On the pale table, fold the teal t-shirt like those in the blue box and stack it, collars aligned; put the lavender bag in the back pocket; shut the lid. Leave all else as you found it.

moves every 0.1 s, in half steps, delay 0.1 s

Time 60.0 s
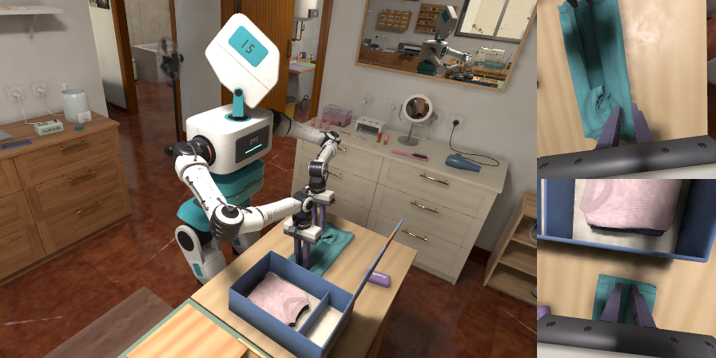C530 R545721483509599494420511558020e481645441 L568720538513599490420516558022e583653616

R490476506503500504500 L496482503507500508500
R493472505503500504506 L497476501505500507504
R494468504503500504500 L497472501504500506500
R496468504503500504505 L499470502504500506506
R496468503 L499468502504500504500
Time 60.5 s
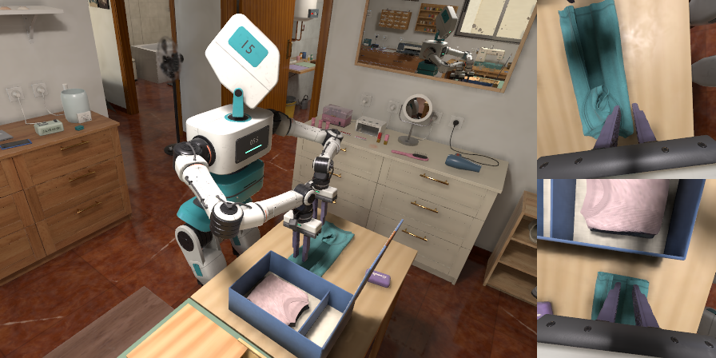C530 R543713484506600496419507559028e481641440 L568713538506600495419508559028e584649614

R497468501501500503500 L499470502503500504500
R497470501 L500470500501500503500
R499472502 L500472500502500501500
R500484500 L500484500
R500496500500500500503
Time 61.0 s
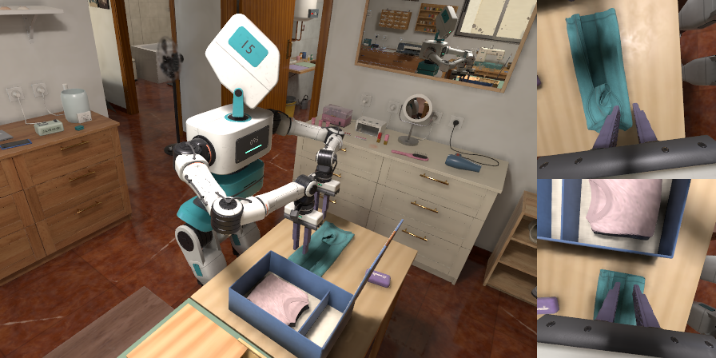C530 R543705484505600497419506559028e481638440 L567705538505600496419506559028e585646612

hold
hold
hold
hold
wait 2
R500500500500504500500 L511502492
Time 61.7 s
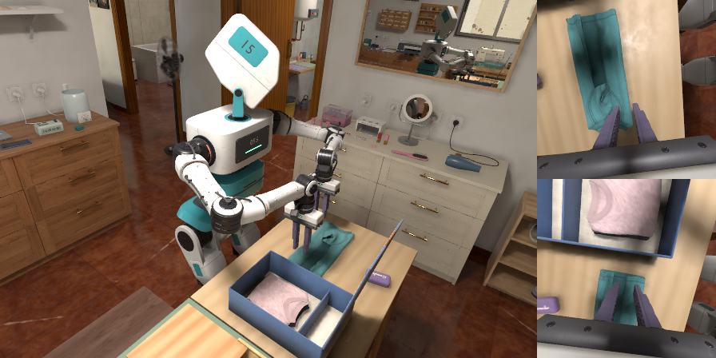C530 R543705484504600497419505559031e481638440 L567706538505600497419506559028e585646612

R499500502501508498500 L521502484501500503495
R499502502499510497500 L527504478
R499502502499510497500 L529506474502500501490
R498502504499510497500 L533510474502500501500
R499502502499512497500 L534512472501500503495
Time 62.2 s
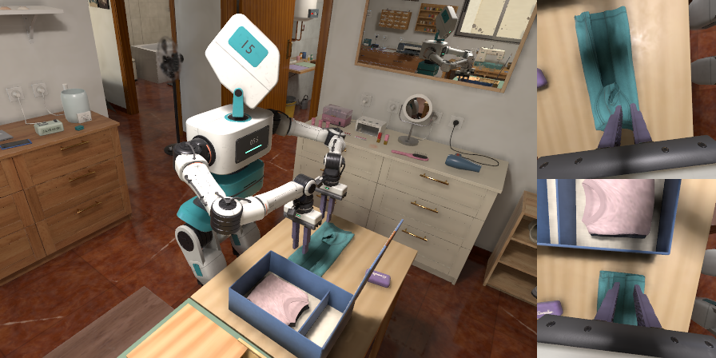C530 R543706485506600496425507566031e481638440 L575707532502600498419503559018e586647607

R497502501499514497500 L534514472501500503500
R496502503499516497500 L534516472501500503495
R498502504499516497500 L534518472503500504500
R498502504500516496500 L534522472503500504493
R498502504500518496500 L534524472503500504500
